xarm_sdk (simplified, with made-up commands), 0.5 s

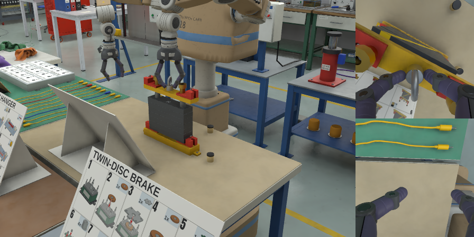R 303 -348 946, 0 0 -100, -100 0 0, 64, tips 0 -19 146, 0 62 147. L 387 156 1045, 0 0 -100, -52 86 0, 24, tips 0 20 144, 0 -20 145. Base. Camera 1327 1154 1510, -64 -65 -40, -71 70 -1
right.set_servo_cartesian([302.6, -348.4, 945.9, 179.8, 0.1, -90.1])
right.set_gripper_position(433)
right.move_thumb(0.0, -18.8, 146.4)
right.move_index(0.0, 62.1, 146.9)
left.set_servo_cartesian([387.0, 156.4, 1045.4, 179.9, 0.1, -148.9])
left.set_gripper_position(163)
left.move_thumb(0.0, 20.5, 144.4)
left.move_index(0.0, -20.3, 145.2)
base.move(0.0, 0.0, 0.0)

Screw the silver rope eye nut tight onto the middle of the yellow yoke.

right.set_servo_cartesian([302.7, -348.5, 945.8, 179.8, -0.1, -90.1])
right.move_thumb(0.0, -19.0, 145.6)
right.move_index(0.0, 62.0, 146.9)
left.set_servo_cartesian([387.4, 156.7, 1045.5, 180.2, 0.0, -99.5])
left.set_gripper_position(153)
left.move_thumb(0.0, 20.1, 144.1)
left.move_index(0.0, -19.3, 145.5)
base.move(-0.1, 0.1, 0.0)
